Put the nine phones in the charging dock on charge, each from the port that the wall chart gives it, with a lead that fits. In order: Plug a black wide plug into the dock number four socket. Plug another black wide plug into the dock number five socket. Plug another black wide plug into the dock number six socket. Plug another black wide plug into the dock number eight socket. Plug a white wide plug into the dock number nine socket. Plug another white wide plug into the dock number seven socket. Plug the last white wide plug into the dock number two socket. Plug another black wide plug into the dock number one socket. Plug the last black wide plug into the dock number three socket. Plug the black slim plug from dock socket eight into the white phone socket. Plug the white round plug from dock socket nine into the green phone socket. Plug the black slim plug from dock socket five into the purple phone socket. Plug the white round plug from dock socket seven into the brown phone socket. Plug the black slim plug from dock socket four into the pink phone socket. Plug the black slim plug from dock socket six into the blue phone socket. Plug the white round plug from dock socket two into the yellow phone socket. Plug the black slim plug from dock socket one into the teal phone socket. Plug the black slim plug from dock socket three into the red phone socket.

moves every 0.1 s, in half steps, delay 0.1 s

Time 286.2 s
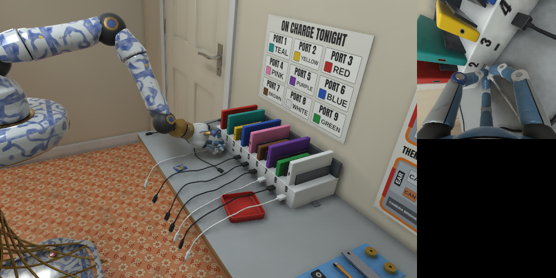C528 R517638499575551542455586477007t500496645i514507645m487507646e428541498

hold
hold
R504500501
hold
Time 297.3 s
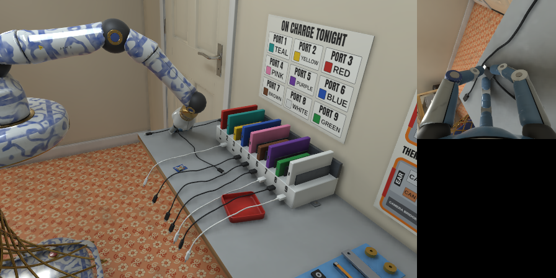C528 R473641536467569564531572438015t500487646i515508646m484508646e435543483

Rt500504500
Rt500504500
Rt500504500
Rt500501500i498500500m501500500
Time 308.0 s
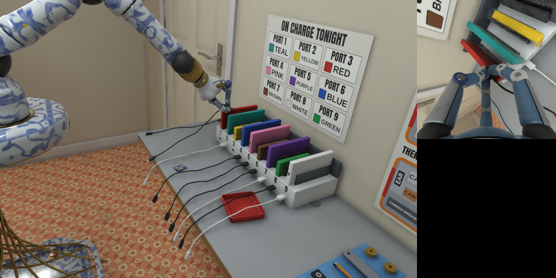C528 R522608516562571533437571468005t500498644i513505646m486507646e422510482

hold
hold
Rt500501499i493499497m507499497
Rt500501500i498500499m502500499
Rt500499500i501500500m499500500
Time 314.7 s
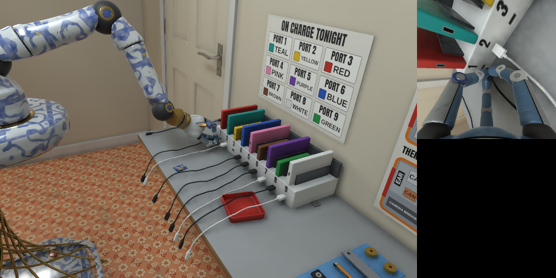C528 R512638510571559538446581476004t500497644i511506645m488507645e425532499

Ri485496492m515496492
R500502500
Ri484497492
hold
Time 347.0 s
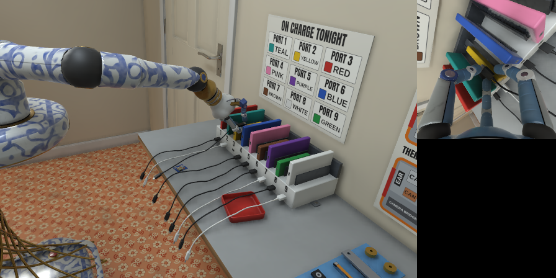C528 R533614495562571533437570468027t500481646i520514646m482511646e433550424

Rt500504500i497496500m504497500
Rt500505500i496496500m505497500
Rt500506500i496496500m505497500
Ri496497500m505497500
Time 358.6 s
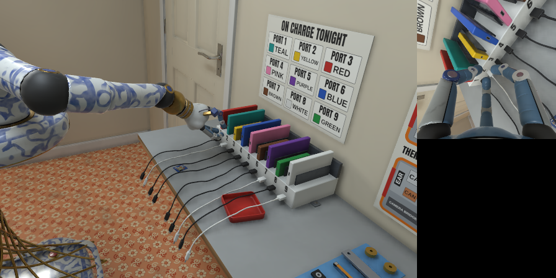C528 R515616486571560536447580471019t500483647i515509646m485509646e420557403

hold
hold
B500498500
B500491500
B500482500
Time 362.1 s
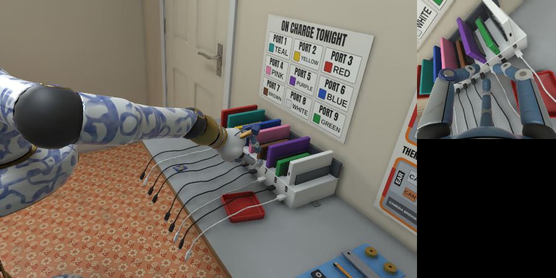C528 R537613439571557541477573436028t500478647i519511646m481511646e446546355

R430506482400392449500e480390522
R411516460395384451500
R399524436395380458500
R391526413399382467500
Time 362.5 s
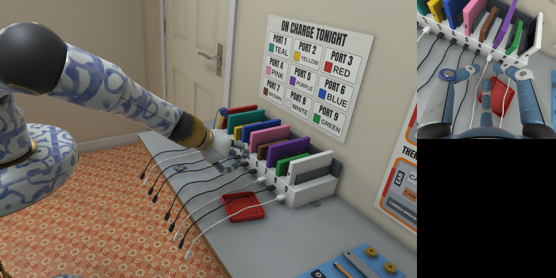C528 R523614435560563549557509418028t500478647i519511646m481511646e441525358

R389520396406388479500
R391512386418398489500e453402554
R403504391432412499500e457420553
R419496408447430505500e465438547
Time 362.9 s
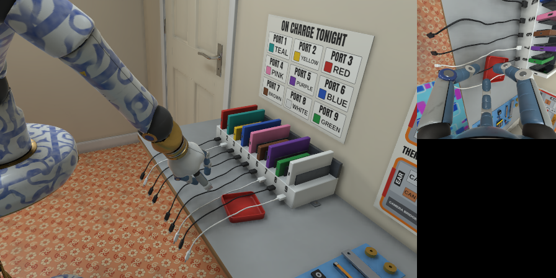C528 R499619414538584539592460498028t500478647i519511646m481511646e431503365

R438492428461450506500e474454537
R462494455476470506500
R484498481
R497500497
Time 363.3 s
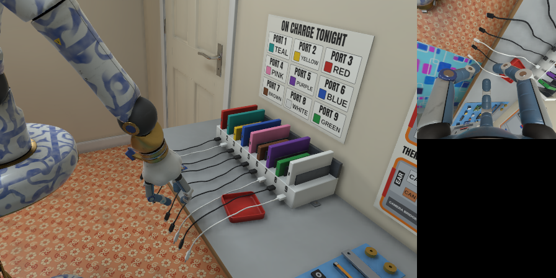C528 R485618398524594525584467544028t500478647i519511646m481511646e424493372

hold
hold
R498514501
R496530501
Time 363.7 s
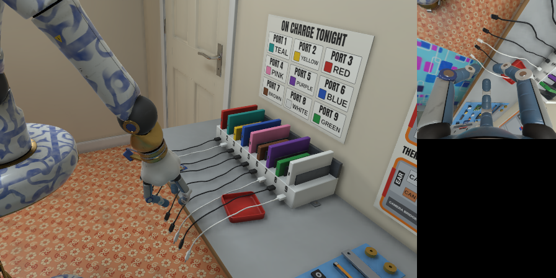C528 R485618398523594524584468545028t500478647i519511646m481511646e425493373

R494548500
R494558498
R492564498
R493562496500500500500
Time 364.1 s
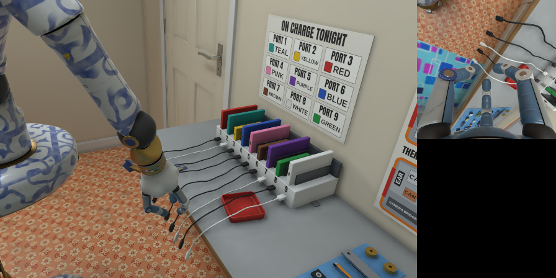C528 R484628398523594524584468545028t500478647i519511646m481511646e430499371

R495554497
R497542497
R496522499
R498506499
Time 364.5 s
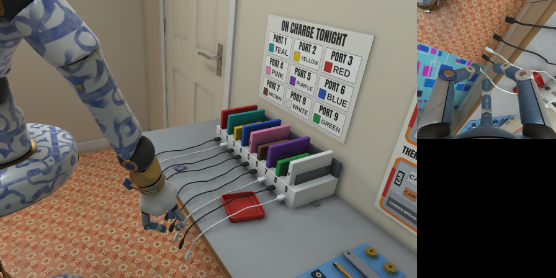C528 R483639397523594524584468545028t500478647i519511646m481511646e437507368

hold
R500500500
hold
hold
R501506504496506499500t500502499i498499499m502499499
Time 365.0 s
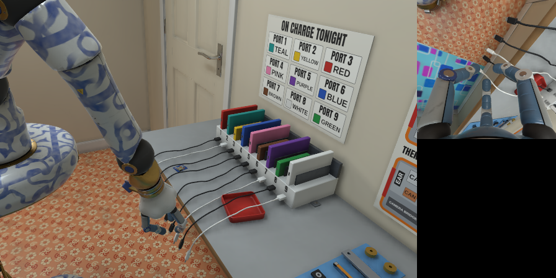C528 R482640397523594524584468545028t500478647i519511646m481511646e437507368

R502514507493510496500t500508497i492495496m508495496
R505518512489514495500t500502499i498499499m502499499
R505520514487516494500t500506498i492496497m508495497
R505522514485516494500t500497502i503502503m497502503
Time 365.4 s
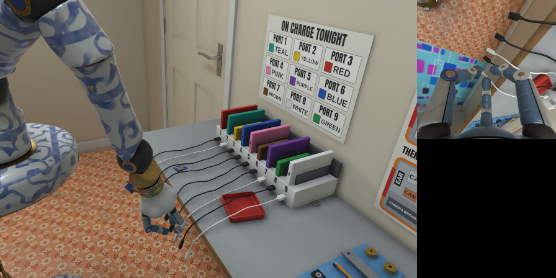C528 R483643398527595517586469540018t500482645i515508644m486508644e441507374

R505522514486518492500t500502500i498499500m502499500
R505522514486518492500t500497501i504502502m495503502
R505524514485518494500t500498501
R505522512487516494500
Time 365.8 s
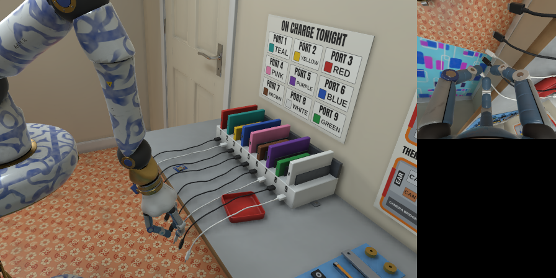C528 R484648401533594504589468532019t500482646i515508645m485509646e449509390

R504516509489512495500
R501508504492508498500
hold
hold
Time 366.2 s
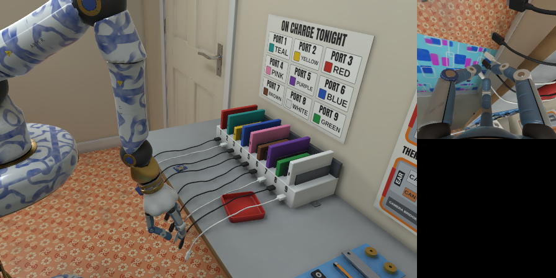C528 R485651402535593495591467527023t500480647i517509646m483510646e453512402

hold
hold
R500506500499502498500
R500510500497506495500
R501514502496508493500
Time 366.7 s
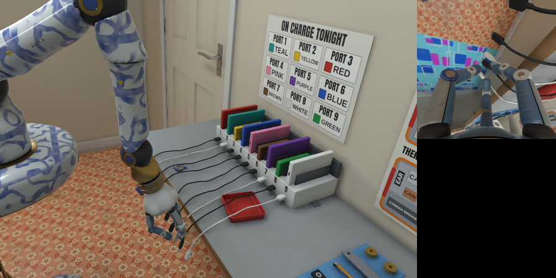C528 R485652402536593494591467526023t500480647i517509646m483510646e453513403

R501516502496508493500
R504518501
R507522498499502498500
R509522496
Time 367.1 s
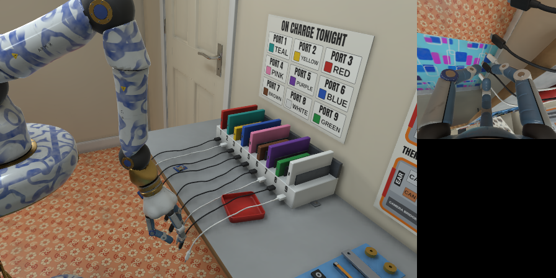C528 R485655402539592490590464523023t500480647i517509646m483510646e456517407

R509520498
R506510500
R500504500
hold
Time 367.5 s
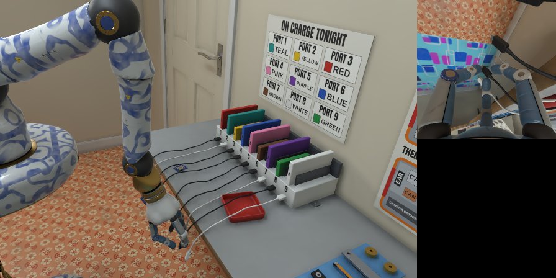C528 R487659402540591490590463523023t500480647i517509646m483510646e458521407

Rt500505500i497498501m503498501
hold
Rt500506500i496498500m504497500
Rt500505500i495497500m505497500
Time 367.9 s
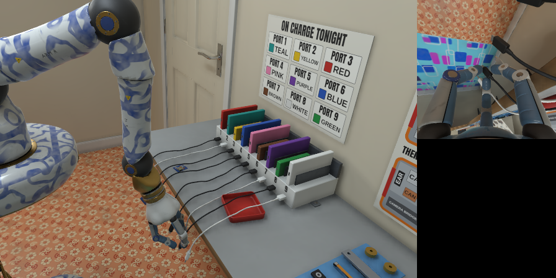C528 R487659402540591490590463523018t500484647i515508647m484509647e458521406

Rt500505500i495497500m505497500
Rt500505500i499500500m501500500
Rt500505500
Rt500506500
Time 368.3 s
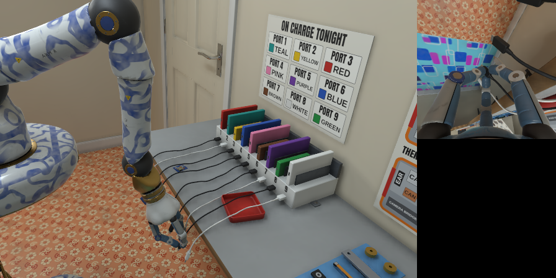C528 R487659402540591490590463523010t500490647i513506648m487507648e458521406

Rt500506500m501500499
Rt500503499i495497498m506497498
Rt500506496i489494495m511494495
Rt500509494i485491492m515491492
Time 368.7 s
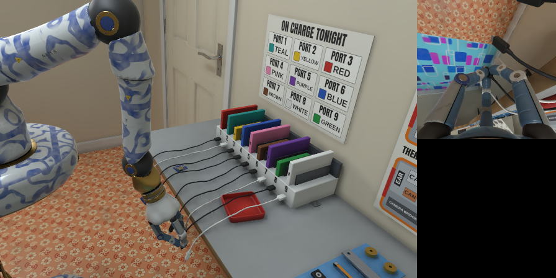C528 R487659402540591490590463523007t500496647i513507647m486508647e458521406

Ri484492492m516492492
hold
Ri485493492m515493492
hold
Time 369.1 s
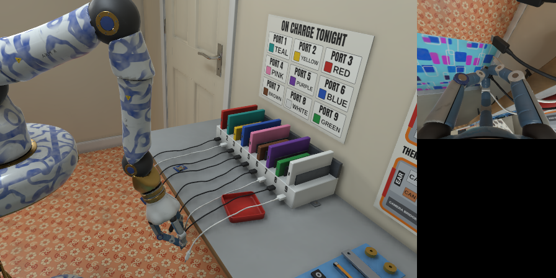C528 R487659402540591490590463523003t500497646i511505647m488505647e458521406

hold
R502490499499496504500
R502480499500488508500
R503470497500482515500
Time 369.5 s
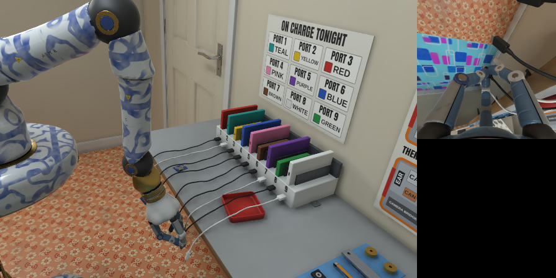C528 R487658401539592490590464524003t500497646i511505647m488505647e457520407

R503464495502476517500
R505456495501472519500
R505452495502470523500
R505450495502470523500
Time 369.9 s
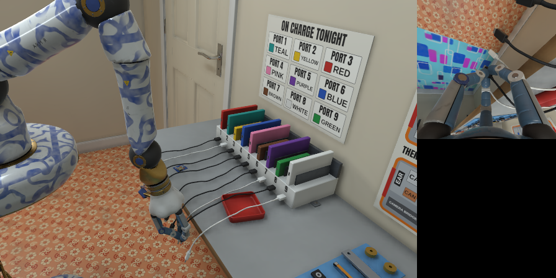C528 R488651401529595496589474538003t500497646i511505647m488505647e453512404

R506450493502468523500
R506450493500468523500
R508452494498468522500
R511454497497466518500
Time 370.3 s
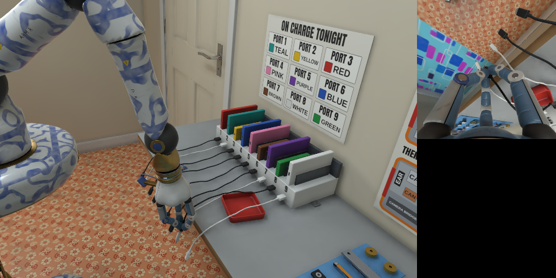C528 R488641400513599502581488558003t500497646i511505647m488505647e447504400

R513454497496464515500
R513456497493464511500
R517460498492464508500
R517460498490464506500
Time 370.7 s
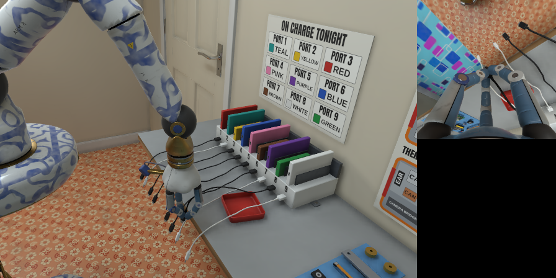C528 R490631399502600500564498577003t500497646i511505647m488505647e444501400

R517462498490464506500
R517462498490462506500
R517460498490462506500
R517460498488464505500e491490518
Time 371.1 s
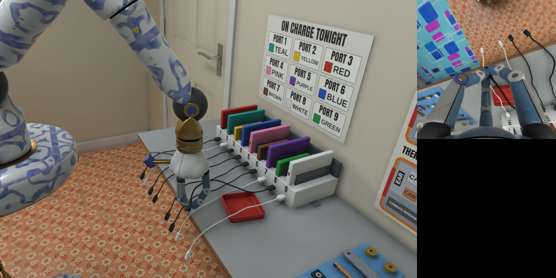C528 R494623399499600494540506591003t500497646i511505647m488505647e442498401

R517462498489464503500e491490518
R518466501489462503500
R518470501489462503500
R519476505489464501500
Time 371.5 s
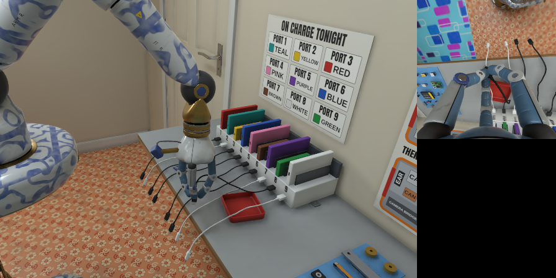C528 R498615398499599486514514598003t500497646i511505647m488505647e440496404

R521482508488464497500
R521488508489464495500
R520490510489464495500
R520492510489464495500
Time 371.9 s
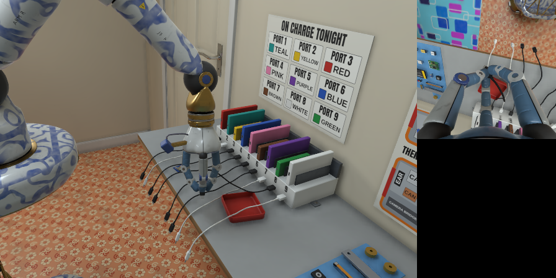C528 R502611399505597478487522597003t500497646i511505647m488505647e439495407

R520492510487464493500
R522492510487464493500
R520492510489464493500
R521492508489462495500
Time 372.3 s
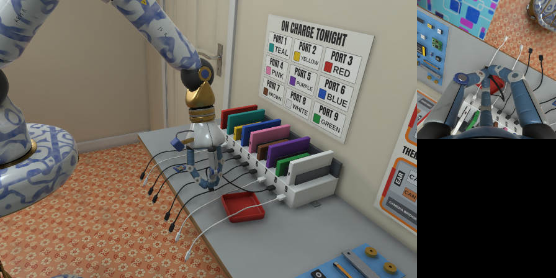C528 R507609401516595473463531588003t500497646i511505647m488505647e438494410

R521492508487462493500
R522492510487464493500
R520492510489464493500
R521494508489464495500
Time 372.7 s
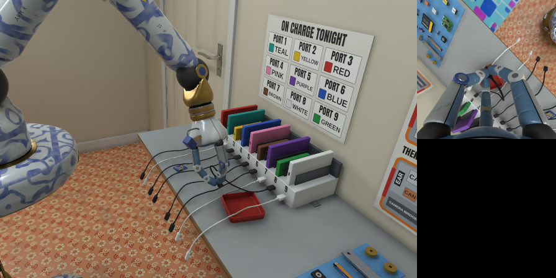C528 R512608403528591471443540572003t500497646i511505647m488505647e437493412

R521494508487464494500
R520494510486464492500
R518496511487468493500
R511498507491480494500
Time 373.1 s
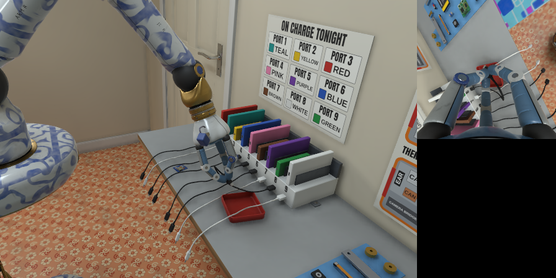C528 R517606405540587472429549550003t500497646i511505647m488505647e436492415

hold
R500498500
hold
hold
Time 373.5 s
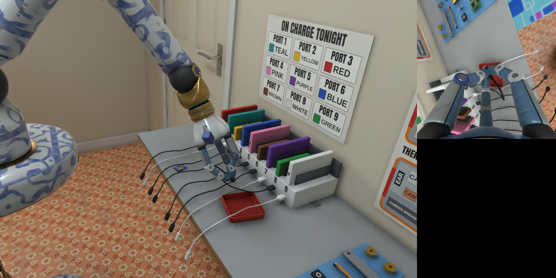C528 R518606406545585473426552542003t500497646i511505647m488505647e436492417

hold
R507500504493486496500
R514500508486474492500
R517500513482468489500
R518500511480468489500
